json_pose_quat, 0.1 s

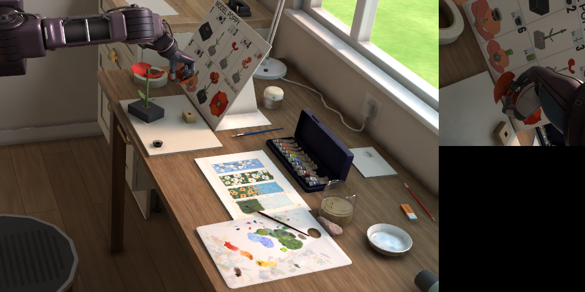R 595 4 83, 7 -30 -95, 94 33 -3, 6, tips 15 25 91, 15 50 91, 5 37 57, -8 35 51, -18 34 46. Base. Camera -87 -1754 992, 37 78 -51, 92 -37 10
{"arm": {"position": [0.595, 0.004, 0.083], "rotation": [0.118, 0.568, 0.808, -0.104], "gripper": 0.006, "thumb": [0.015, 0.025, 0.091], "index": [0.015, 0.050, 0.091], "middle": [0.005, 0.037, 0.057], "ring": [-0.008, 0.035, 0.051], "little": [-0.018, 0.034, 0.046]}, "base": [0.000, 0.000, 0.000]}

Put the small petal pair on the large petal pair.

{"arm": {"position": [0.593, 0.003, 0.105], "rotation": [0.127, 0.487, 0.859, -0.093], "gripper": 0.003, "thumb": [0.015, 0.027, 0.090], "index": [0.015, 0.049, 0.090]}}
